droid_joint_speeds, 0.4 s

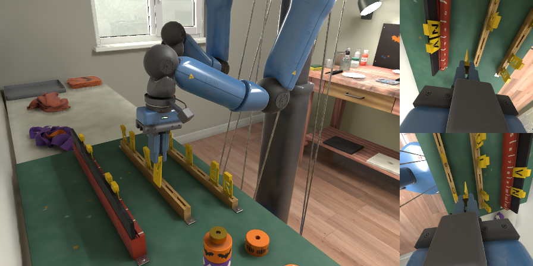R joints -23 -9 134 0 -111 -67, 370 -91 200, 23 10 -97, 97 -2 23, 11. L joints -10 14 103 0 -112 -81, 515 144 169, 9 -1 -100, -100 0 -9, 11. Torso joints 812. Base. Camera 773 703 515, -51 -75 -42, -83 56 1

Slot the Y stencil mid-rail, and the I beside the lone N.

[0.54, 0.34, -0.25, -0.01, -0.03, -0.54, 1.00, -0.27, 0.30, -0.39, 0.00, 0.01, 0.27, 1.00, 0.000, 0.000, 0.000, 0.000]
